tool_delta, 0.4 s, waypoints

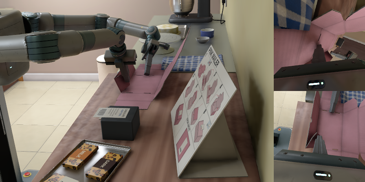R -78 565 1531, 12 87 48, 98 -2 -21, 0. L 13 600 1696, -17 54 -82, 38 -74 -56, 0. Base. Camera 619, -2 38 93, 100 6 0

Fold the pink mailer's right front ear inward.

R473519479500500500500 L506485511504501498500 B500500500
